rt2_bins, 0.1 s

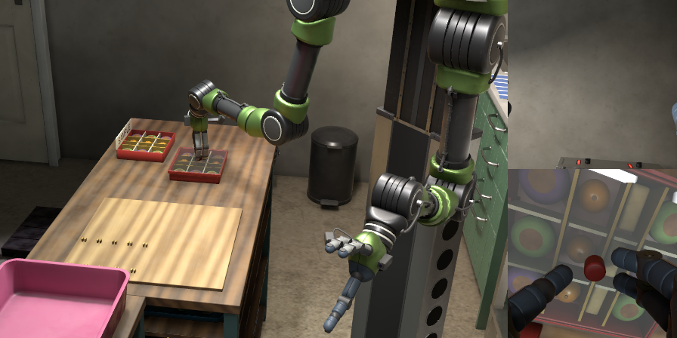R 123 -709 62, 1 2 -100, 32 95 3, 31, tips 0 -25 145, 12 23 146, -12 24 147. L 531 383 363, 94 34 0, 0 0 -100, 126, tips 0 75 145, 12 -74 147, -12 -74 147. Base. Camera 1175 1027 1023, -53 -72 -45, -81 58 3

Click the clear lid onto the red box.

0 127 129 144 128 128 128 190 128 128 128 128 128 128 128 128 128 128 128 128 128 128 128 0 128 128 128 128 128 128 128 128 128 128 128 128
